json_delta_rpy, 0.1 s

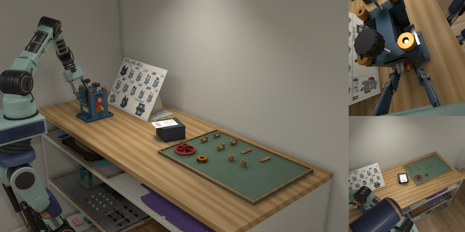R 494 300 85, 17 -44 -88, -98 -1 -19, 45. Base. Camera -516 -1747 830, 59 72 -36, 77 -63 -1

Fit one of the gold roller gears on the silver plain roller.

{"arm": {"grip": 0.41}}
